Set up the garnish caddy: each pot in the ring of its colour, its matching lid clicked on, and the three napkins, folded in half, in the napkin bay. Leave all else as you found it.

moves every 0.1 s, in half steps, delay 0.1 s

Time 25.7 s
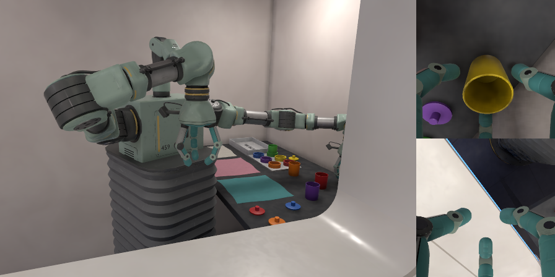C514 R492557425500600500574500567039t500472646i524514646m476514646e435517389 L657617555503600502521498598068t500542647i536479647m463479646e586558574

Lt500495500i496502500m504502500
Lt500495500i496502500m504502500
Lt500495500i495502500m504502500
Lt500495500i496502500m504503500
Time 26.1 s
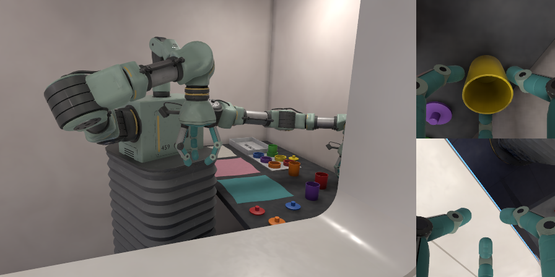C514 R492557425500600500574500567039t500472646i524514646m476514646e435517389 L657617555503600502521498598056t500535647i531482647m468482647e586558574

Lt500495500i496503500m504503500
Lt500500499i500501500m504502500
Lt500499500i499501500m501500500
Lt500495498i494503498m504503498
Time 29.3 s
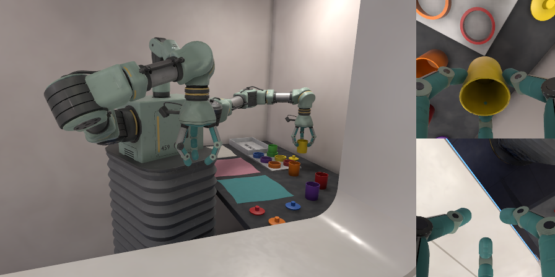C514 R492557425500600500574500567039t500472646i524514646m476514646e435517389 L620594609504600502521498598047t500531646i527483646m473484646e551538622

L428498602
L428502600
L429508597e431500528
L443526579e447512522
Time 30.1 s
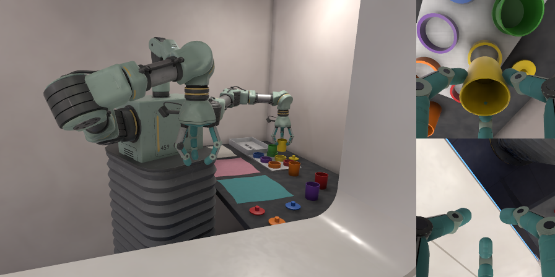C514 R492556425500600500574500567039t500472646i524514646m476514646e435517389 L603602635504600501521498598047t500531646i527483646m473484646e530538633

Le504508499
hold
hold
hold
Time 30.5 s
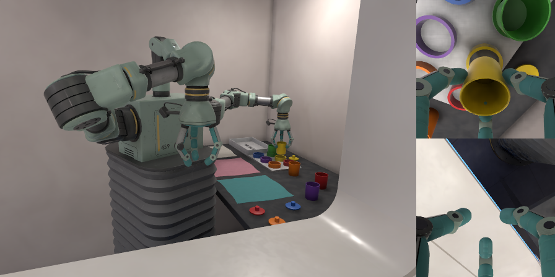C514 R492557425500600500574500567039t500472646i524514646m476514646e435517389 L603605635503600501521498598047t500531646i527483646m473484646e530541633

hold
L496500501
L496504501
L496508501
L496510503
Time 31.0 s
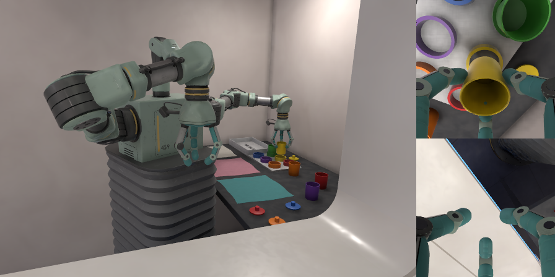C514 R492557425500600500574500567039t500472646i524514646m476514646e435517389 L603605636503600502521498598047t500531646i527483646m473484646e530541633

L496512503
L498512502
L498512500
L498510500
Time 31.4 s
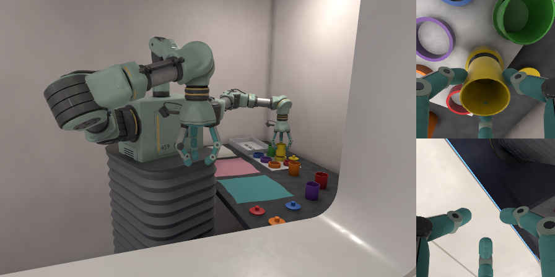C514 R492557425500600500574500567039t500472646i524514646m476514646e435517389 L602607636503600502521498598047t500531646i527483646m473484646e530542633

L496510499
L496512499i490509496
L496512501
L498512500
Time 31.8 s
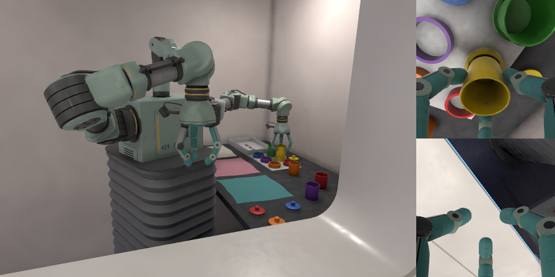C514 R492557425500600500574500567039t500472646i524514646m476514646e435517389 L602610636503600502521498598047t500531646i528484646m473484646e530543633

L498510500
L498512500
L498512500
L498512500
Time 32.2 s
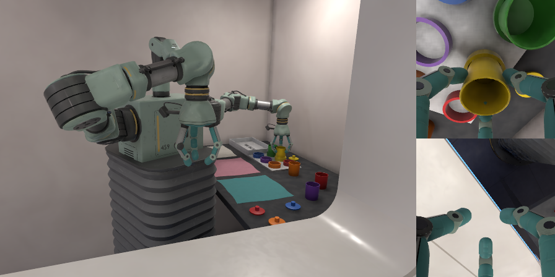C514 R492557425500600500574500567039t500472646i524514646m476514646e435517389 L602612636503600502521498598047t500531646i528484646m473484646e530544633

L498510498
L496510499
L496508499
hold
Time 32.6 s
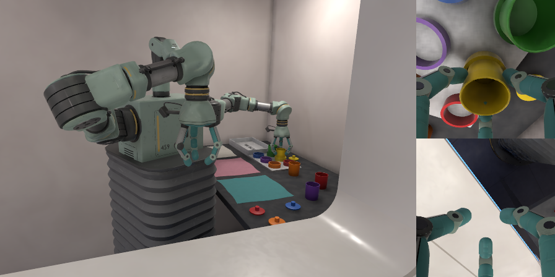C514 R492557425500600500574500567039t500472646i524514646m476514646e435517389 L603615636503600502521498598047t500531646i528484646m473484646e531545633

L498496500i489507496m509505497
hold
L498496500
hold
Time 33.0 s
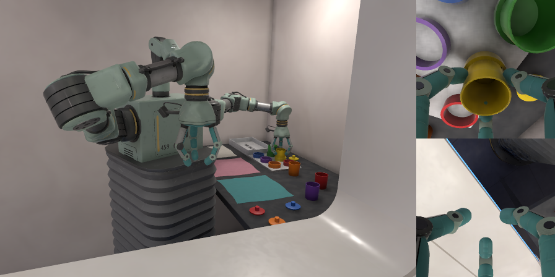C514 R492557425500600500574500567039t500472646i524514646m476514646e435517389 L603615636503600502521498598047t500532646i528484646m473485646e531545633

hold
hold
Lt500495499i494504498m505503499
Lt500499500i499500500m501500500
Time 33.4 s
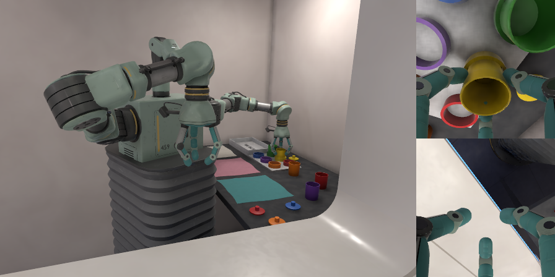C514 R492557425500600500574500567039t500472646i524514646m476514646e435517389 L603615636503600502521498598047t500531646i528484646m473485646e531545633

Lt500501500i501499500m499499500
Lt500503500i502499500m498499500
Lt500504500i503499500m497498500
Lt500507500i506497500m494496500
Lt500508500i507496500m492495500
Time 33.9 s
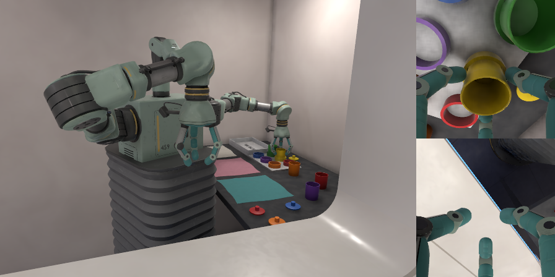C514 R492557425500600500574500567039t500472646i524514646m476514646e435517389 L603615636503600502521498598054t500536647i531483646m470483646e531545633

hold
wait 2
Li501499500
hold
hold
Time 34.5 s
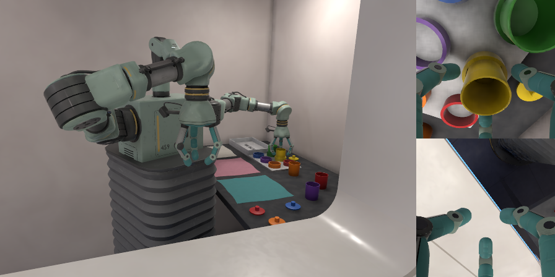C514 R492557425500600500574500567039t500472646i524514646m476514646e435517389 L603615636503600502521498598069t500543647i537479646m463479646e531545633

L496482501
L496466501
L498442498
L499428492
L505422467
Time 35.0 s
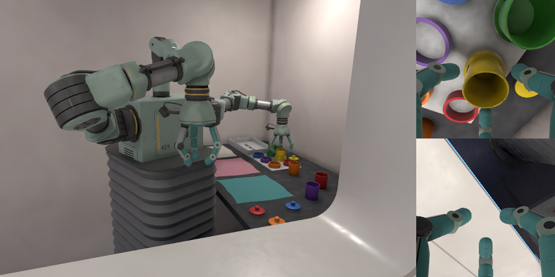C514 R492557425500600500574500567039t500472646i524514646m476514646e435517389 L603610636503600502521498598069t500543647i537479646m463479646e530543633

L513426437
L522448406e530486487
L527472385
L530488374498500502500
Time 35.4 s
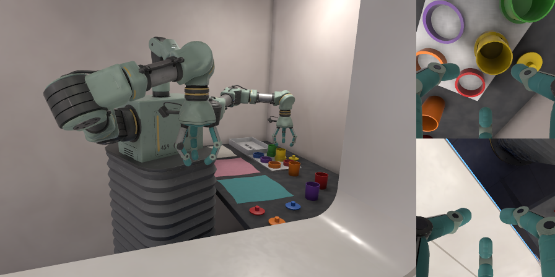C514 R492557425500600500574500567039t500472646i524514646m476514646e435517389 L604599628504600502521497598069t500543647i537479646m463479646e532537632

L530496372
L530496372
L528496373e568514466
L528496373e571518461
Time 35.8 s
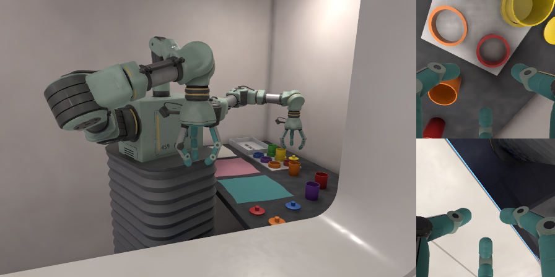C514 R493557425500600500574500567039t500472646i524514646m476514646e435517389 L610598607502600501521498598069t500543647i537479646m463479646e541538628

L530496372498500500500e576520454
L530496372e579516448
L530498372498502502500e584518439
L530498372
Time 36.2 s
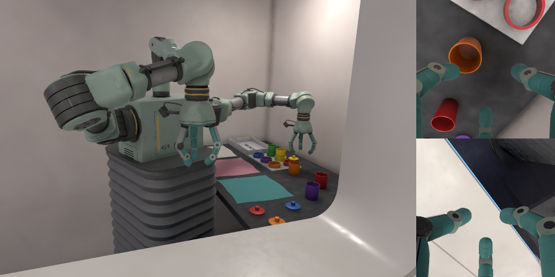C514 R492557425500600500574500567039t500472646i524514646m476514646e435517389 L615598585502600501521499598069t500543647i537479646m463479646e553540621

L530498372498500502500
L530496372
L528502373
L525524385
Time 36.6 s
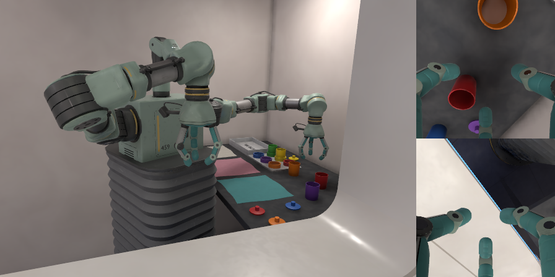C514 R492557425500600500574500567039t500472646i524514646m476514646e435517389 L620598564501600501522499598069t500543647i537479646m463479646e566544610

L520552404
L513572437
L505580467498500500500
L501570490
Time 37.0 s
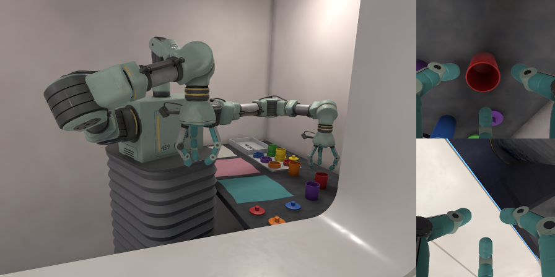C514 R492557425500600500574500567039t500472646i524514646m476514646e435517389 L624605547500600501522499598069t500543647i537479646m463479646e575548599

L496554499
L496530501
hold
hold
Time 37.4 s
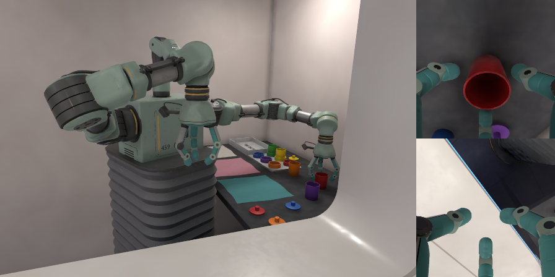C514 R492556425500600500574500567039t500472646i524514646m476514646e435517389 L625615546500600500522500598069t500543647i537479646m463479646e576549597

L498498500
hold
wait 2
L498496502t500496500i497502501m503502501
L500496502t500495500i496502501m504502501
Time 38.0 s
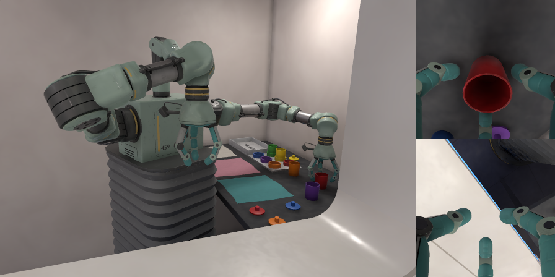C514 R492557425500600500574500567039t500472646i524514646m476514646e435517389 L625616546500600500522500598069t500543647i537479646m463479646e576550597

Lt500495500i496502500m504502500
Lt500495500i495503500m504503500
Lt500494500i495503500m505503500
Lt500495500i495503500
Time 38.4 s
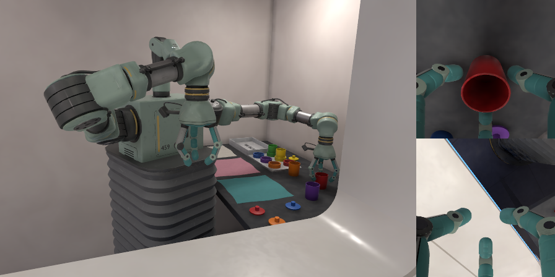C514 R492557425500600500574500567039t500472646i524514646m476514646e435517389 L625616546500600500522500598060t500537647i533481647m467481647e576550597

Lt500495500i495503500m505503500
Lt500494500i495503500m505503500
Lt500499500i499500500m505503500
Lt500497499i496502499m502501499
